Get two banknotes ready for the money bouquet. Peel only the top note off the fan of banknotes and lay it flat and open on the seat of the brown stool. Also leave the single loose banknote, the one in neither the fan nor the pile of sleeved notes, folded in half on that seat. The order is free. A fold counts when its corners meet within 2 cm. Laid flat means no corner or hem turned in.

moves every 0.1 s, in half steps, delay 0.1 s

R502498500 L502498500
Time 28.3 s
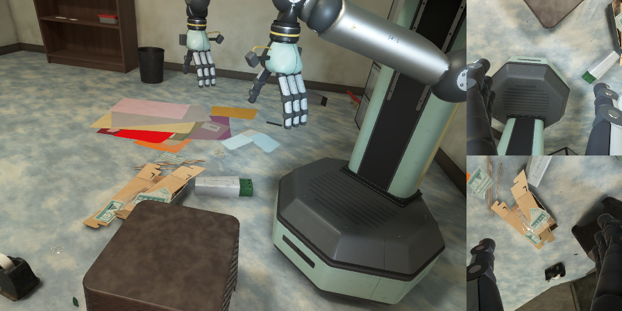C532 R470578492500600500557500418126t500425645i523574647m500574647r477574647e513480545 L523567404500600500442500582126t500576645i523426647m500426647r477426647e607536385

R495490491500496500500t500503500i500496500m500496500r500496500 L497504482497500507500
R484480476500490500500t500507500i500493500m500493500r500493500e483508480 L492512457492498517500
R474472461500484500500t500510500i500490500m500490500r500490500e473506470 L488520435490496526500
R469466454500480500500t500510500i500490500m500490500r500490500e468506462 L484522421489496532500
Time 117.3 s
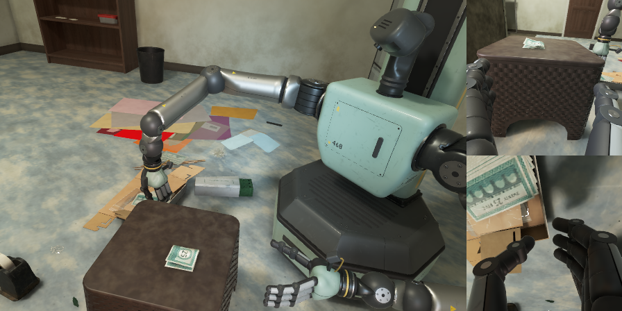C532 R438685454500600499589499454026t500477645i523521647m500521647r477521647e485583504 L533650360402501519519500598126t500576645i523426647m500426647r477426647e678640334

R491488505498534498500t500487500i500512500m500512500r500512500
R489490508496536499500t500488500i500512500m500512500r500512500
R487490510496536499500t500492500i500508500
R487490510498536498500t500496500
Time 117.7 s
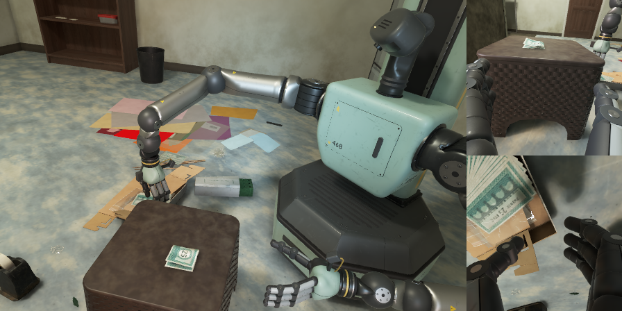C532 R436682456501600496571496429057t500462645i523536647m500536647r477536647e485584507 L533649360402501519519500598126t500576645i523426647m500426647r477426647e678640334

R489492508498534498500m500502500
R487492508496536499500e501498506
R487492510496536499500
R487490510496534499500
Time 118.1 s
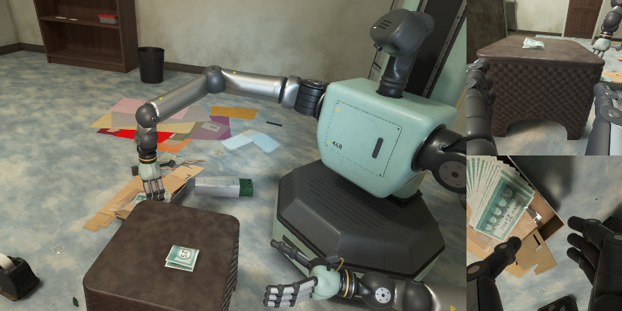C532 R433681458501600493549493413060t500461645i523538647m500538647r477538647e486584508 L533650360402501519519500598126t500576645i523426647m500426647r477426647e678640334

R487492510498534498500
R487492510498534498500
R487492510496536499500
R487492510496536499500
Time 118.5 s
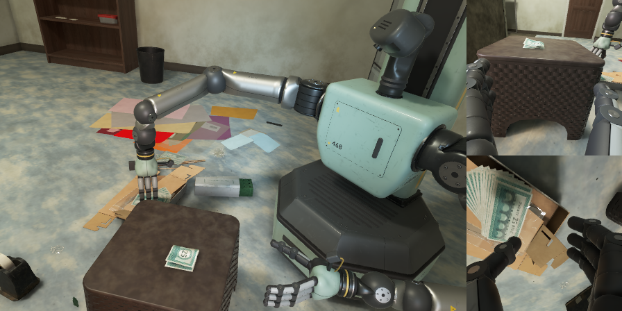C532 R430679460500600490528491404060t500461645i523538647m500538647r477538647e486585509 L533649360402501519519500598126t500576645i523426647m500426647r477426647e678640334

R487492510498536498500
R487490508498534498500
R487492510496534499500
R489492510496532499500
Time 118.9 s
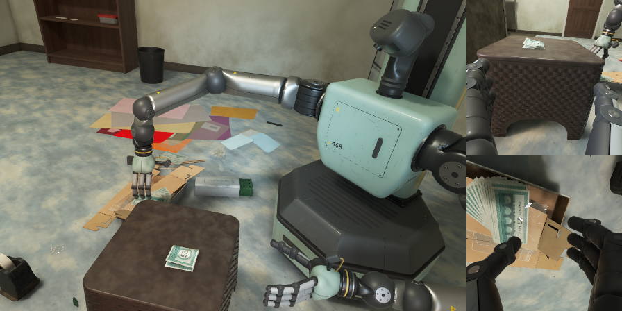C532 R427678462499599488501488401060t500461645i523538647m500538647r477538647e486586511 L533649360402501519519500598126t500576645i523426647m500426647r477426647e678640334

R491494507498524498500
R494494503498516498500
R498496500500508500500
hold
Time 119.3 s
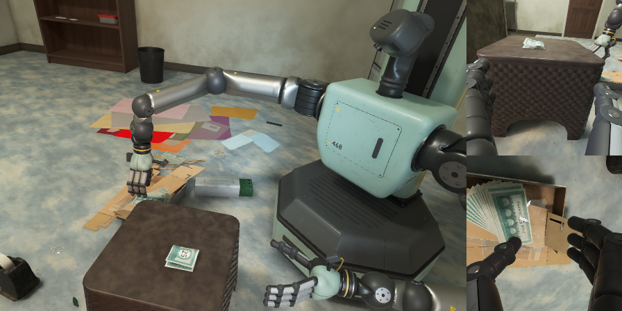C532 R426677463498599486484486402060t500461645i523538647m500538647r477538647e487586512 L533649360402501519519500598126t500576645i523426647m500426647r477426647e678640334

R500498500500500500500
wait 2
Ri500501500
Rt500494502i500510501m500505501r500509501
Rt500483503i500528500m500517502r500526501
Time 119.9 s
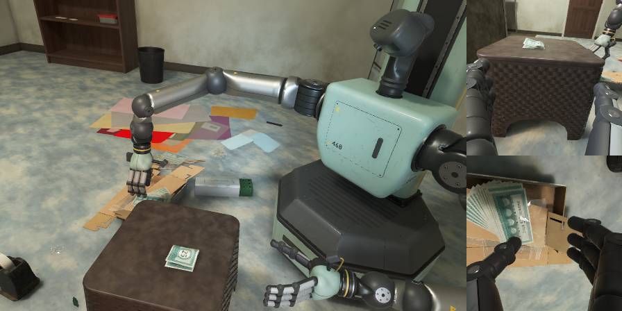C532 R426677463498599486484486402060t500460645i523538647m500538647r477538647e487586512 L533649360402501519519500598126t500576645i523426647m500426647r477426647e678640334

Rt500474502i500546493m500528501r500543495
Rt500471499i500551484m500530499r500547487
Ri500531488r500535485
Rt500489498i500516490m500510498
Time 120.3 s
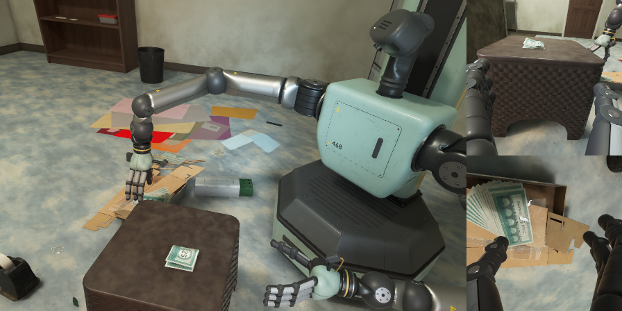C532 R426677463498599486484486402109t500438648i523582642m500564649r477579644e487586512 L533649360402501519519500598126t500576645i523426647m500426647r477426647e678640334

Rt500494498i500509492r500510493
Rr500506495
Rt500497499i500505496r500504497
Ri500498502r500499501
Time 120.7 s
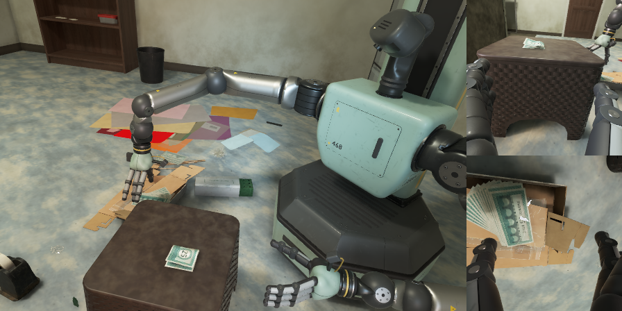C532 R426677463498599486484486402126t500426646i523600631m500574647r477599632e487586512 L533649360402501519519500598126t500576645i523426647m500426647r477426647e678640334

Ri500488509r500489508
Ri500478515r500479514
Ri500476514r500477513
hold
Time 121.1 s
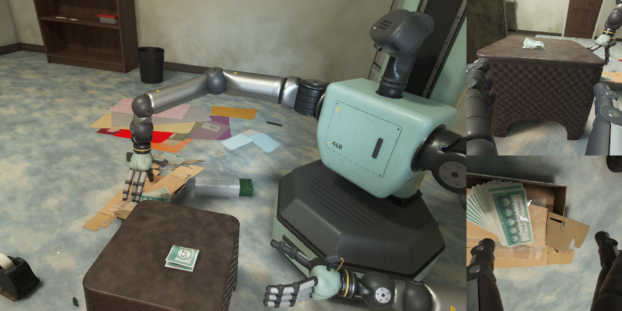C532 R426677463498599486484486402126t500424645i523591638m500574647r477591638e487586512 L533649360402501519519500598126t500576645i523426647m500426647r477426647e678640334

Rr500491504
hold
hold
R500502502502500500500t500502500i500497500m500498500r500498500
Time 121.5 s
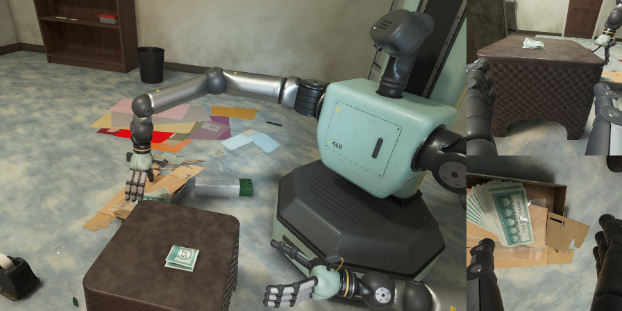C532 R426677463498599486484486402126t500424645i523575646m500574647r477574646e487586512 L533649360402501519519500598126t500576645i523426647m500426647r477426647e678640334

R501506506504500499500t500505500i500494500m500495500r500494500
R501508508506500499500t500508500i500492500m500492500r500492500
R499506506506500501500t500510500i500491500m500490500r500490500
R499506504506500501500t500510500i500490500m500490500r500490500
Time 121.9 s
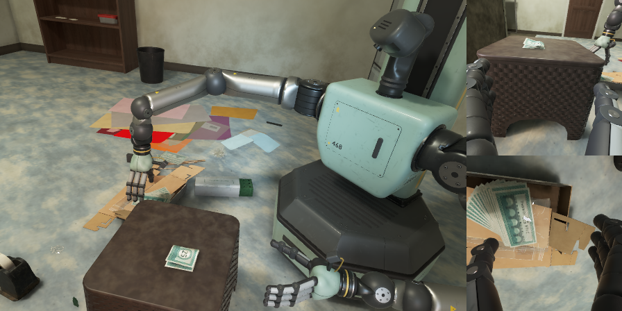C532 R425679465498599490484490402115t500432646i523565647m500565647r477565647e486587510 L533650360402501519519500598126t500576645i523426647m500426647r477426647e678640334

R501508506506500499500t500508500i500489500m500490500r500490500
R501508506506500499500t500507500i500489500m500490500r500489500
R501508506506500499500t500506499i500489500m500490499r500489500
R501508508508500499500t500506499i500489500m500490499r500489500
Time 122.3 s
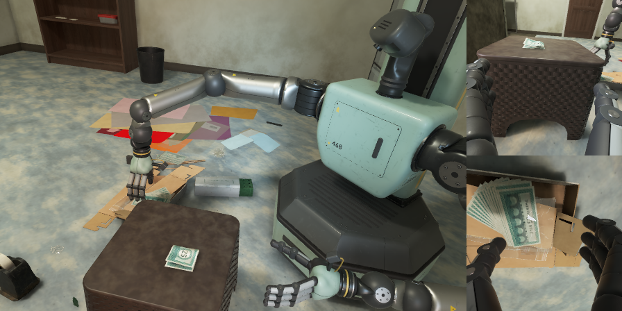C532 R425681466499600494484494401094t500441646i523552647m500553647r477552647e485588508 L533649360402501519519500598126t500576645i523426647m500426647r477426647e678640334

R499508508508500499500t500507499i500489500m500490500r500489500
R499508506506500499500t500508500i500488500m500489500r500489500
R501508506506500499500t500509500i500488500m500489500r500488500
R501508506506500499500t500510500i500495500m500489500r500490500
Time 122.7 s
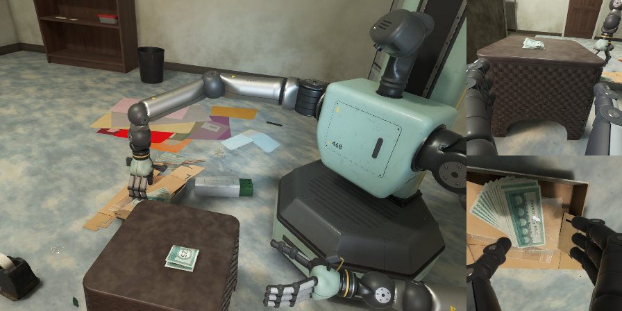C532 R425683467500600499484499401076t500448645i523540647m500542647r477541647e485588505 L533649360402501519519500598126t500576645i523426647m500426647r477426647e678640334

R501508506506500499500t500510500i500495500m500495500r500495500
R499508506506500499500t500510500i500496500m500495500r500497500
R499508506506500501500t500510500
R501508506506500501500t500501500i500499500m500499500r500498500
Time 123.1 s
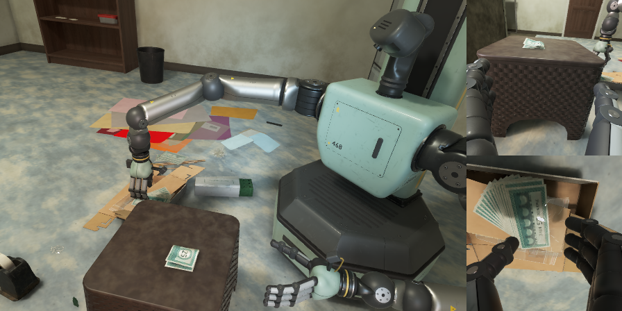C532 R425686469500600504484504401056t500460645i523533647m500533647r477533647e484589501 L533650360402501519519500598126t500576645i523426647m500426647r477426647e678640334

R501508506506500499500t500503499i500496499m500497499r500496499
R501508506506500499500t500502500i500499500m500499500r500499500
R501508506506500499500t500501500
R501508506t500504500i500499500m500498500r500499500
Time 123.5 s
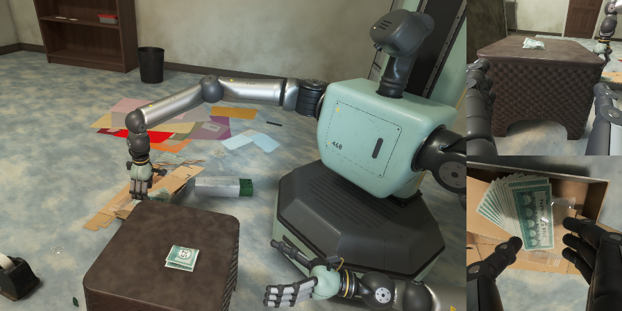C532 R425688470501600508484508402052t500462645i523532646m500532646r477531647e484590499 L533649360402501519519500598126t500576645i523426647m500426647r477426647e678640334

R501508504504500499500t500501500i500501500m500501500r500501500
R500510502i500501500m500501500
R500510498t500502500i500501500e498502488
R500510500e499500492
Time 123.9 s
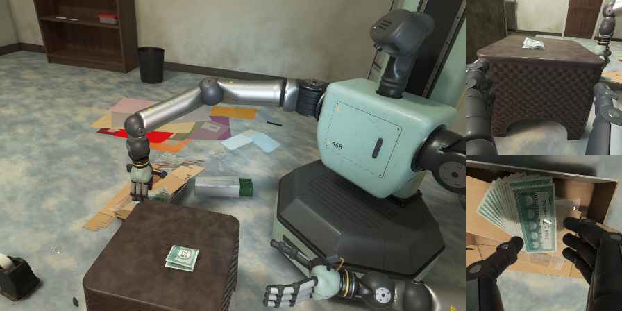C532 R425691471502599510484511402051t500464645i523532647m500532646r477532647e483592496 L533649360402501519519500598126t500576645i523426647m500426647r477426647e678640334

R500512500
R500520502
R500526500t500501500
R500524500
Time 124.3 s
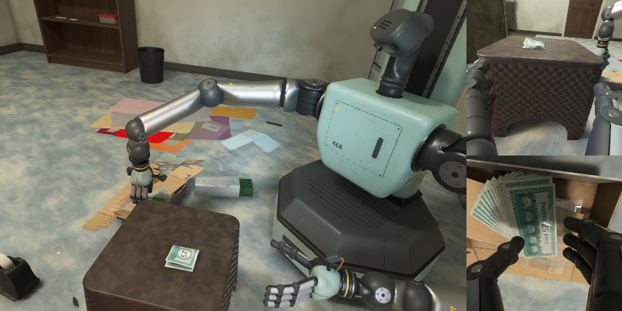C532 R425696471502599510484511402049t500465645i523532647m500532646r477532647e483594495 L533650360402501519519500598126t500576645i523426647m500426647r477426647e678640334

R500520500
R502516500
R500512500
hold
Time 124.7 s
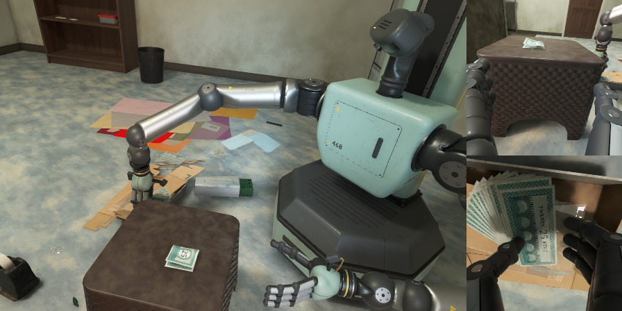C532 R425699471502599510484511402049t500465645i523532647m500532646r477532647e483596494 L533650360402501519519500598126t500576645i523426647m500426647r477426647e678640334

R500500500
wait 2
R503498504t500497500i500504500m500504500r500504500
R503498506498500500500t500493500i500507500m500507500r500507500
R501498506t500491500i500509500m500509500r500509500
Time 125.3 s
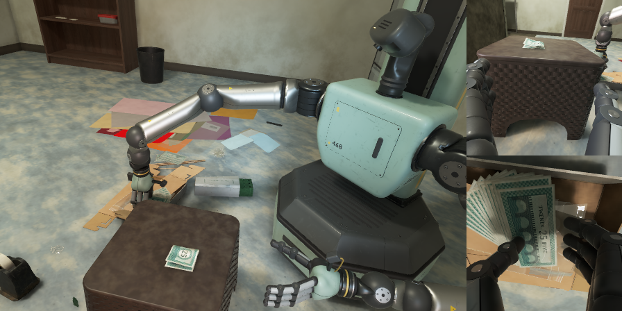C532 R425700471502599510484511402050t500465645i523533647m500533646r477533647e483596494 L533650360402501519519500598126t500576645i523426647m500426647r477426647e678640334

R501498506i500507500m500507500r500507500
R503498506
R501496508
R501496506498500500500
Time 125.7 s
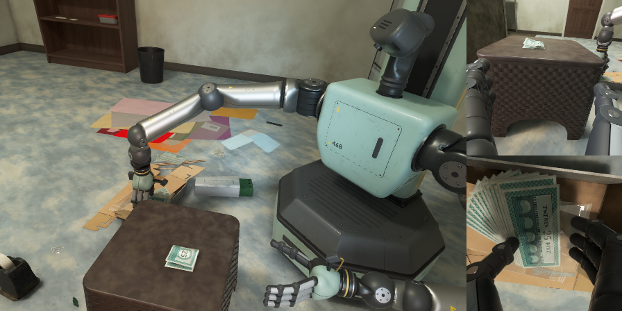C532 R426700472502600509484510402067t500457645i523542647m500541646r477541647e484596496 L533650360402501519519500598126t500576645i523426647m500426647r477426647e678640334

R501498504
hold
hold
hold
R502496498502500500500t500503500i500496500m500496500r500497500
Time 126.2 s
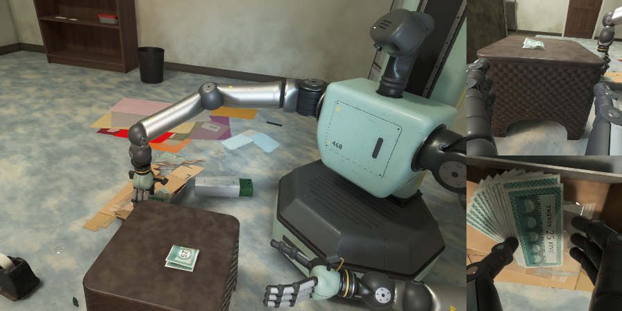C532 R426700473502600509484509402067t500457645i523542647m500542646r477542647e484596497 L533650360402501519519500598126t500576645i523426647m500426647r477426647e678640334

R501496494504500499500t500505500i500495500m500495500r500495500
R499496492504500501500i500495500m500495500
R499498494504500501500t500505500i500495500m500495500r500495500
R499498494502500500500t500505500i500495500m500495500r500495500
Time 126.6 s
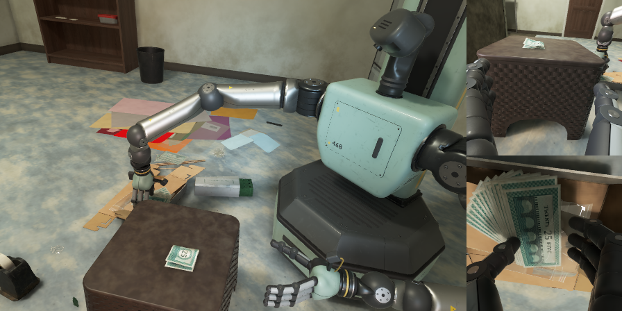C532 R426700472502599511484511402060t500460645i523538647m500538646r477538647e483596495 L533650360402501519519500598126t500576645i523426647m500426647r477426647e678640334

R499500494t500502500i500499500m500499500r500499500
R500502498494500501500t500506499i500497500m500497500r500497500
R500502500490500501500t500501500i500499500m500500501r500499500
R500500502492500501500t500504500i500498500m500498500r500498500
